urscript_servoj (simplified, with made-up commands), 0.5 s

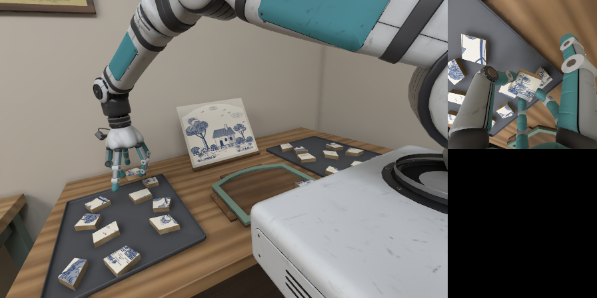R joints -29 55 62 0 62 130, 665 338 75, 1 0 -100, -18 -98 0, 46, tips 0 -30 146, 94 -30 143, 19 26 146, -18 24 146, -100 -32 140. Torso joints 692. Base. Camera -8 317 341, 86 -38 -34, -43 -90 -9
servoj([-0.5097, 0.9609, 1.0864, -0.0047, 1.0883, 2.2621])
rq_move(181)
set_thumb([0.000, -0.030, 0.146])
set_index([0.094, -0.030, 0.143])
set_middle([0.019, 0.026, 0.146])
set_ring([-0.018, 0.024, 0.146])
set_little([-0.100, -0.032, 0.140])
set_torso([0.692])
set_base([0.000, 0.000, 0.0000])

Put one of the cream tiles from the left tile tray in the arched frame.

servoj([-0.4652, 0.7934, 1.3858, -0.0036, 0.9587, 1.8491])
rq_move(205)
set_thumb([0.000, -0.025, 0.144])
set_index([0.089, -0.029, 0.145])
set_middle([0.015, 0.021, 0.144])
set_ring([-0.015, 0.021, 0.145])
set_little([-0.096, -0.031, 0.142])
set_base([0.000, 0.000, 0.0001])
